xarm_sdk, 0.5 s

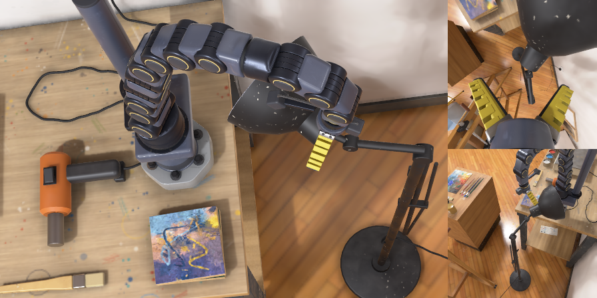R 321 -133 1291, -11 13 -98, 46 89 7, 88. Camera 268 -557 2437, -10 34 -94, 99 -8 -13
arm.set_servo_cartesian([321.1, -133.4, 1290.9, 176.1, -9.4, 153.3])
arm.set_gripper_position(849)

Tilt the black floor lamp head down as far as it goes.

arm.set_servo_cartesian([331.0, -118.2, 1259.3, 178.3, -19.5, 136.6])
arm.set_gripper_position(848)
